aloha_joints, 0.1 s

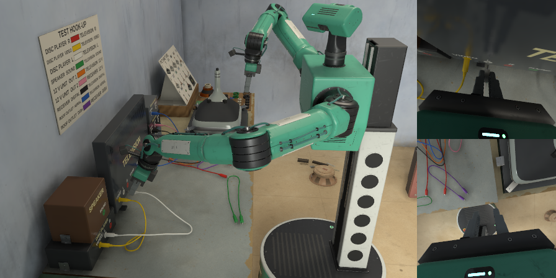R joints 139 52 -113 139 -66 79 -100, 375 -197 269, 14 0 -99, 0 -100 0, 30. L joints 96 48 -110 85 74 -51 45, 758 344 72, 49 -1 -87, -1 -100 0, 10. Torso joints 532. Base. Camera 357 1402 809, 11 -89 -44, -99 -11 -2
[1.670, 0.842, -1.923, 1.486, 1.294, -0.899, 0.788, 0.09, 2.429, 0.903, -1.973, 2.420, -1.155, 1.381, -1.748, 0.27, 0.532, 0.000, 0.000, 0.000]

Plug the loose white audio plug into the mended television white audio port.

[1.664, 0.829, -1.917, 1.460, 1.303, -0.896, 0.773, 0.00, 2.429, 0.903, -1.972, 2.420, -1.155, 1.381, -1.748, 0.27, 0.532, 0.000, 0.000, 0.000]
